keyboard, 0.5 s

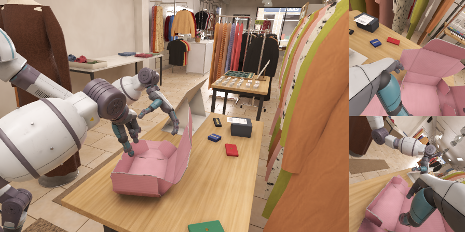R -129 385 658, 24 97 8, 6 -9 99, 33, tips 22 21 154, 22 95 155, 9 54 93. L -60 419 894, -25 64 -73, -88 -47 -11, 119, tips 21 29 142, 30 -147 142, 5 -147 143. Base. Camera 581, 1 38 92, 100 -4 0

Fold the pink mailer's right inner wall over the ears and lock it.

L> d2 r1 w1 j1
